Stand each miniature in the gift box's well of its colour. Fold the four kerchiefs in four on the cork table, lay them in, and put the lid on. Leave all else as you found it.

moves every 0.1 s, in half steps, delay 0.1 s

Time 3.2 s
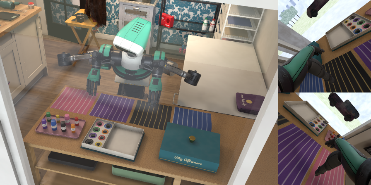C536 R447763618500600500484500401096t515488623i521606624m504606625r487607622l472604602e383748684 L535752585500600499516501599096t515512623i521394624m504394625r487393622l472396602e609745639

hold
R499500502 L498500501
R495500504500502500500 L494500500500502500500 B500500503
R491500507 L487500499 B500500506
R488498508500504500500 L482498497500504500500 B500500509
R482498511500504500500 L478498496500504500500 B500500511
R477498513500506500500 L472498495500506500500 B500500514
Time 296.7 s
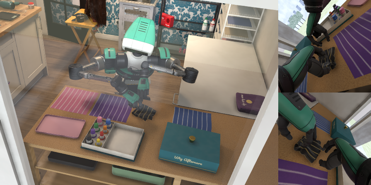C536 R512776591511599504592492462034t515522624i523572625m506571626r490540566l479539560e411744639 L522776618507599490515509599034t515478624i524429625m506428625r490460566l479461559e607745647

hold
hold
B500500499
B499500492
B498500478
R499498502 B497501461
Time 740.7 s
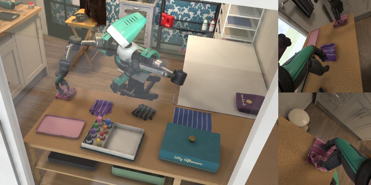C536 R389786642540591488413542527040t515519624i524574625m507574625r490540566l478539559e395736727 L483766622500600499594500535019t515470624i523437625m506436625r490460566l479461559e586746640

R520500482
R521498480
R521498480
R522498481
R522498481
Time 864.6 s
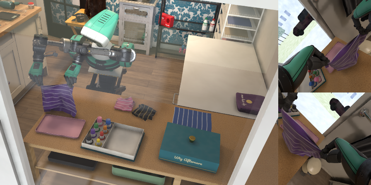C536 R363747602499600498497498400000t517543625i525549625m508551626r490543556l478542551e337725705 L411737591500600497546503589000t513455625i525452625m504451626r490457556l478458551e491718657

R509524533496500501500 L509524533
R509526533498500501500 L509526533498500501500
R509528531498500501500 L509526531
R507528531 L507528531498500501500
R507526531 L507526531
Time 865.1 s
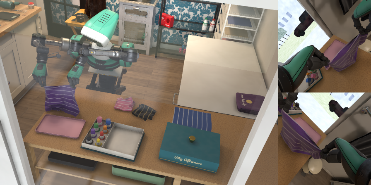C536 R365753610499600494497494400000t517543625i525549625m508551626r490543556l478542551e331727713 L413744598499600495546505589000t513455625i525452625m504451626r490457556l478458551e502718656

R508524529500500500500 L506524529
R507522527498500501500 L507522527
R506518521 L506518521500500500500
R505514517 L505514517
R503508510 L503508510
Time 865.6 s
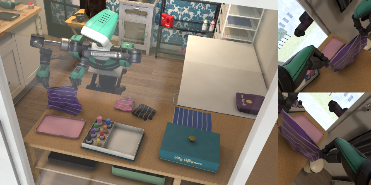C536 R367759617498600493497493400000t517543625i525549625m508551626r490543556l478542551e327731718 L415750605498600493546507589000t513455625i525452625m504451626r490457556l478458551e508719656

hold
hold
hold
hold
hold
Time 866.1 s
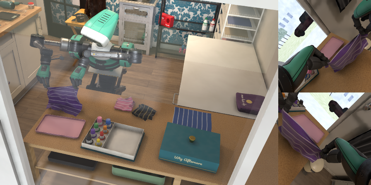C536 R367761618498600493497493400000t517543625i525549625m508551626r490543556l478542551e327731719 L415751606498600493546507589000t513455625i525452625m504451626r490457556l478458551e509719656

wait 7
R503508510 L503506510498500501500e507494504
R505516519498500501500 L505514519
R506522528e490506524 L507522527
R506522529 L506524529
R506522529 L506524529498500501500
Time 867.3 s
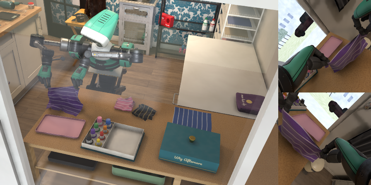C536 R368764621498600492497492400000t517543625i525549625m508551626r490543556l478542551e325732721 L416754610498600493546507588000t513455625i525452625m504451626r490457556l478458551e511719657

R507524527500500500500 L507522527
R507522525 L507520525
R507520525 L506520523
R504516524 L506518523
R504516522 L506516521
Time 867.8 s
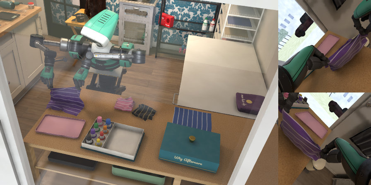C536 R369769628498600492497492400000t517543625i525549625m508551626r490543556l478542551e323735726 L418760616498600492546509588000t513455625i525452625m504451626r490457556l478458551e515720657

R505514519 L505514519
R505514517 L505512517e505494505
R504510515 L504510515
R501506512 L501506512
hold
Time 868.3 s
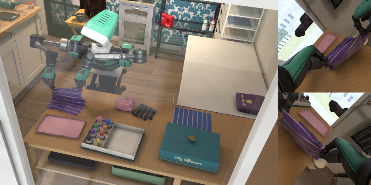C536 R370773632498600492497492400000t517543625i525549625m508551626r490543556l478542551e322737730 L419763621498600492546509588000t513455625i525452625m504451626r490457556l478458551e517720658

R501500502498500501500
hold
hold
hold
hold
R494500502 L495500504
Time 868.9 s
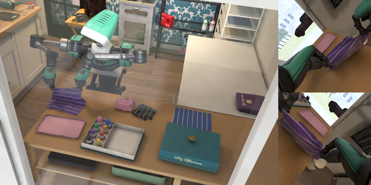C536 R370773633498600491497491400000t517543625i525549625m508551626r490543556l478542551e322738730 L419764621498600492546508588000t513455625i525452625m504451626r490457556l478458551e517720658

R487500504502500499500 L489500505
R483502505 L483502507502500499500
R483502505502500499500 L483502505
R487504504504500499500 L484504502504500499500
R488504501 L486502502
